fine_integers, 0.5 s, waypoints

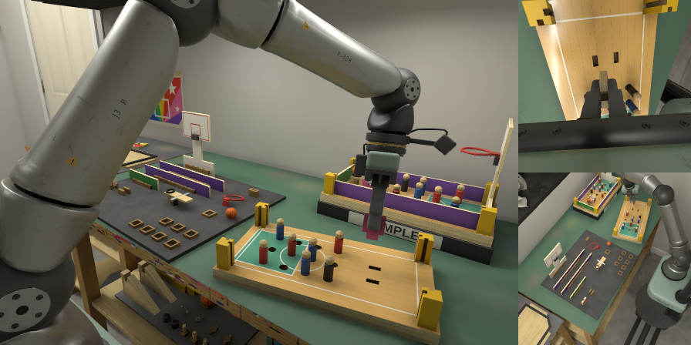R 479 -271 959, -25 -5 -97, -94 -21 26, 8. Base. Camera -36 -403 1221, 76 56 -33, 60 -80 1
47887,-27100,95911,22893,-18334,-2431,839,0,0,0

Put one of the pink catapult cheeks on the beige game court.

48085,-28201,92411,22902,-18209,-2400,0,1,2,0
